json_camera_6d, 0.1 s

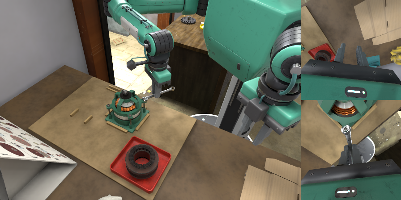R 22 -27 792, -2 72 70, -44 -63 64, 10. L 232 77 482, -1 72 70, 46 62 -63, 30. Base. Camera 1446, 2 -72 -69
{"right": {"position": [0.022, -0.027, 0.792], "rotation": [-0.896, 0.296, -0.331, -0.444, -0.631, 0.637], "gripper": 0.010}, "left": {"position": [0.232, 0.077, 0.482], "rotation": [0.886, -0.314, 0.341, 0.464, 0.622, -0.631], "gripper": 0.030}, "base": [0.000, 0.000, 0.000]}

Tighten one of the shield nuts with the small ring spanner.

{"right": {"position": [0.026, -0.017, 0.783], "rotation": [-0.980, 0.123, -0.154, -0.196, -0.687, 0.700], "gripper": 0.000}, "left": {"position": [0.232, 0.077, 0.482], "rotation": [0.886, -0.314, 0.341, 0.464, 0.621, -0.632], "gripper": 0.030}, "base": [0.000, 0.000, 0.000]}
